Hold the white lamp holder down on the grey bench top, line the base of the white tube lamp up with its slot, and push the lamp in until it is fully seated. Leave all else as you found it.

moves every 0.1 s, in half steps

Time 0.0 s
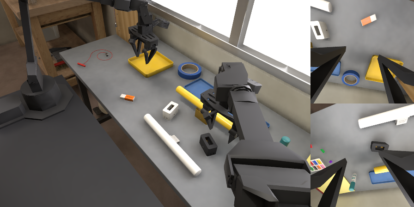C543 R545632358500600499440501580066 L487629452499600500440500580066

R501478504506500498490 L504484501501500496492
R495476504510490499500 L514494490499498498500
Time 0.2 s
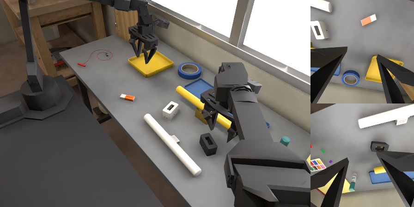C543 R545632358500600499440501580056 L487629452499600500440500580058

R487474504515474500500 L532508472496492501500
R476478503520456498500 L551526451491488505500
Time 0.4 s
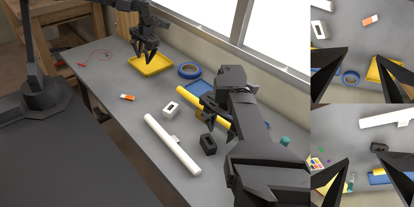C543 R545634358500600499434500575056 L489630450498600499438500579058

R468478505524444497500 L564540432490484507500
R464482504528436496500 L569548420488482510500
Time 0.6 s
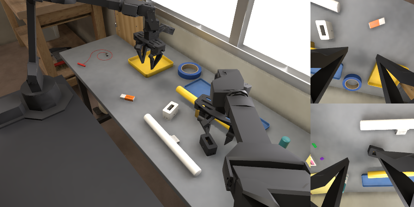C543 R542635357500600503423498564056 L493634445496600496434500576058

R461492503528430494500 L573550413488480510500
R461500503527426492500 L574552407489478511500
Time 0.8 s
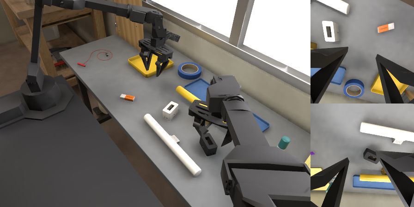C543 R540638357499600508412496548056 L498639439493599492430500571058

R462506504529424492500 L574552402488478510500
R460508507528424490500 L574554402490478509500
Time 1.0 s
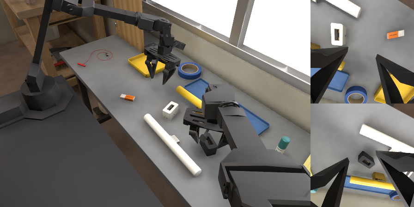C543 R537642357499599512404496528056 L504643432490599489425500567058

R461508509530424489500 L571554405492478508500
R463508508530426488500 L567550413491480507500
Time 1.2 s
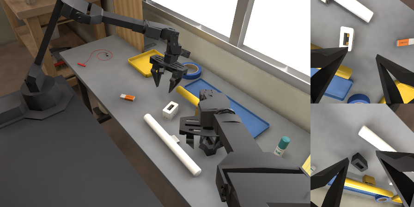C543 R534646357499599517400497507056 L509648425488598486421499562058

R463508508529426486500 L559544421493482504500
R464506506529428484500 L546530441494486502500
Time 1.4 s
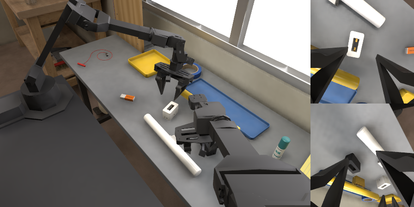C543 R532650357498598522401501486056 L513653419487598484418499558058

R462506506529430484500 L531514462
R464500506529436484500
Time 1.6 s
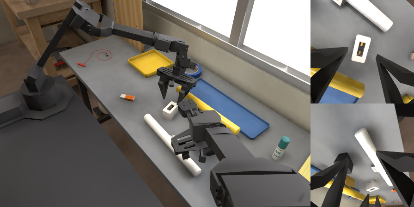C543 R529654357498597526406507467056 L515655417487598483417498556058

R467496507527444486500 L512492490
R475486507522458490500 L509490493499500498500
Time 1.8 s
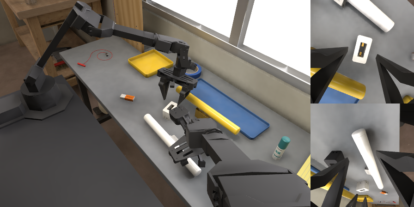C543 R527657356497595530412512454056 L515655416486598483417498556058

hold
hold
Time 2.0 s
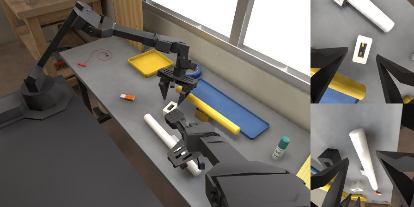C543 R525658356497595531416514448056 L515655416486598483417498556058

L507488496
hold
hold
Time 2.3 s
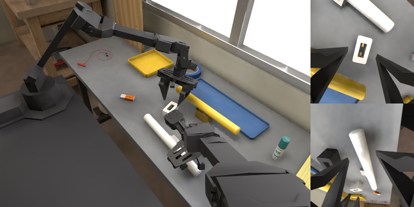C543 R525658356496595531416514448056 L515655416486598483417498556058

L503504497499500498496
L501520498499500498488
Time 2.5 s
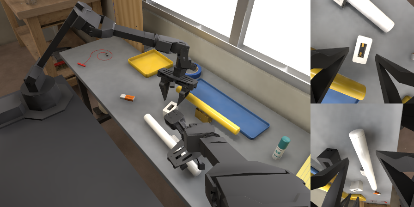C543 R525658356496595531416514448056 L515655416486598483417498556046

L500534494
L497544490499502498500
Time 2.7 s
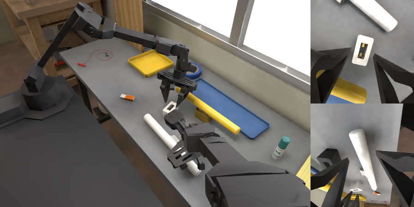C543 R525658356496595531416514448056 L515658416486598483417498555046

L497542490
L497540488
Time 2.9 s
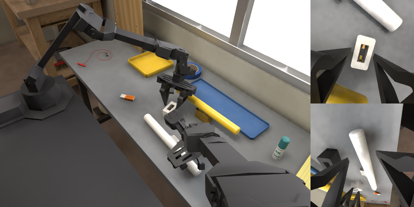C543 R525658356496595531416514448056 L514662416486598483417498556046

L497534490
L497528490
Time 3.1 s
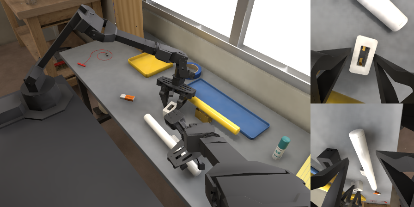C543 R525658356496595531416514448056 L514665415486598483417498556046

L498518492
hold
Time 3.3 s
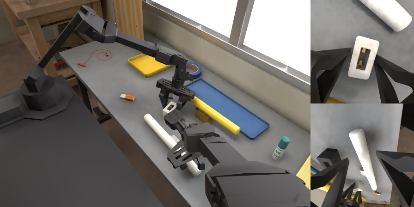C543 R525658356496595531416514448056 L514667415486598483417498556046

R497460513
hold
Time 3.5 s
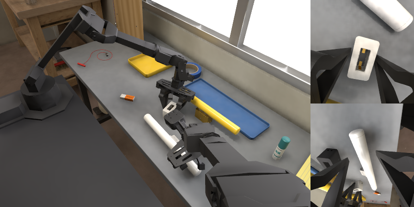C543 R525658356496595531416514448056 L514667415486598483417498556046

L503496495499500498460
L503496495499500498460
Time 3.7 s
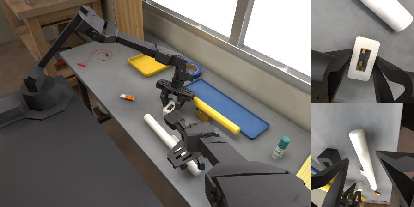C543 R525658356496595531416514448056 L514667415486598483417498556034

L503496495499500498466
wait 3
L495474505500490494500
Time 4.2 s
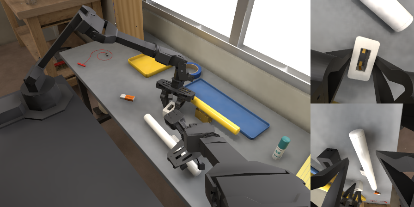C543 R525658356496595531416514448056 L514667415486598483417498556034

L486458516499480490500
L470454525499470490500
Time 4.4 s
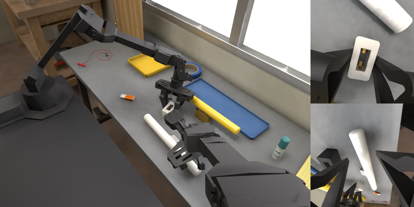C543 R525658356496595531416514448056 L512667415487598482415498553034

L462456534499466488500
L470458527499470488500
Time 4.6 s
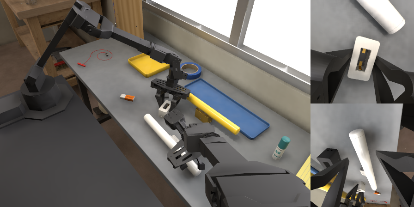C543 R525658356496595531416514448056 L508667417488598481411498546034

L483460519499478488500
hold
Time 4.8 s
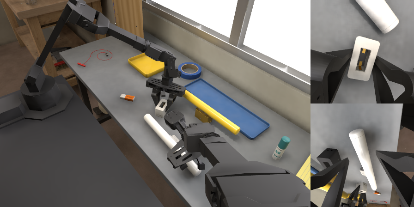C543 R525658356496595531416514448056 L505667419490598480408499540034

L506460507501494489516
hold
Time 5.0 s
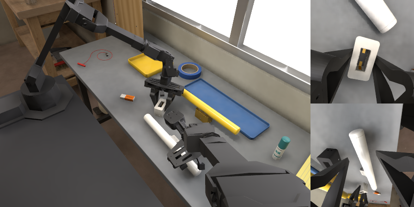C543 R525658356496595531416514448056 L504667419490598480408499538049

hold
hold
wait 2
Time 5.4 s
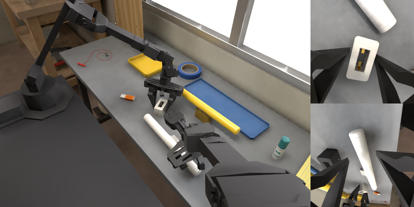C543 R525658356496595531416514448056 L504667419490598480407498538050

R498486515508498500494 L521440509
R499508519506498498486 L527422515
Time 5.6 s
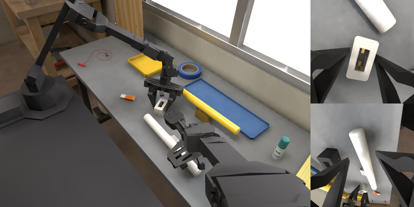C543 R525658356496595532416515448042 L504667419490597480407498538050

R500524523 L528404519503498487500
R498536523 L528390519503498487506
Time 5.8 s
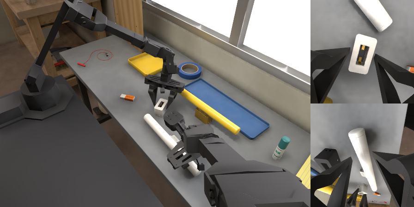C543 R525661357497595532416515447042 L505663421490598480407498538050

R497532526 L519378517
R497524526 L510370514
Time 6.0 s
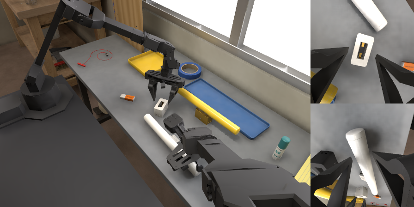C543 R525664358497595532416515447042 L505658421490598481407498537056

R498512521 L501364512
R499502519504500499460 L496362509
